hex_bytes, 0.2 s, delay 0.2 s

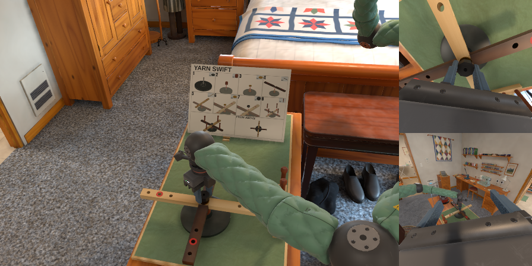R 393 297 1142, -78 7 -62, -61 -28 74, 110. L -37 844 733, 0 100 -1, 75 0 67, 34. Camera 964, -4 62 78, 100 6 0

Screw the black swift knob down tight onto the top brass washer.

8008008008008008000008097FC80380A807D42D11
